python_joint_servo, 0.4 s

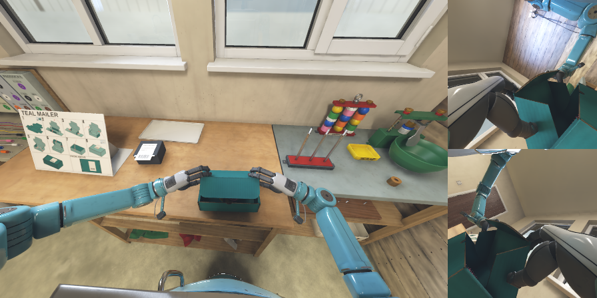R joints 7 16 -6 86 118 -65 -111, 443 -99 146, 47 77 -43, -2 50 86, 55, tips 14 11 125, 21 82 126, 4 81 125. L joints 43 50 -83 89 28 45 9, 439 98 146, 50 -75 -43, 0 50 -87, 55, tips 15 -13 124, 21 -83 125, 4 -83 126. Torso joints 416. Base. Head 3 45. Camera 117 4 626, 71 4 -71, 5 -100 0
right.servo_j([0.130, 0.278, -0.101, 1.500, 2.057, -1.129, -1.939])
right.gripper.move(0.055)
right.move_thumb(0.014, 0.011, 0.125)
right.move_index(0.021, 0.082, 0.126)
right.move_middle(0.004, 0.081, 0.125)
left.servo_j([0.743, 0.873, -1.444, 1.549, 0.485, 0.792, 0.156])
left.gripper.move(0.055)
left.move_thumb(0.015, -0.013, 0.124)
left.move_index(0.021, -0.083, 0.125)
left.move_middle(0.004, -0.083, 0.126)
torso.move(0.416)
base.move(0.000, 0.000, 0.000)
head.move(0.053, 0.787)

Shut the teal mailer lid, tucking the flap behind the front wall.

right.servo_j([0.121, 0.255, -0.086, 1.464, 2.072, -1.172, -2.039])
right.gripper.move(0.054)
right.move_index(0.021, 0.080, 0.126)
left.servo_j([0.714, 0.852, -1.434, 1.515, 0.466, 0.835, 0.096])
left.move_thumb(0.014, -0.012, 0.124)
left.move_index(0.021, -0.081, 0.125)
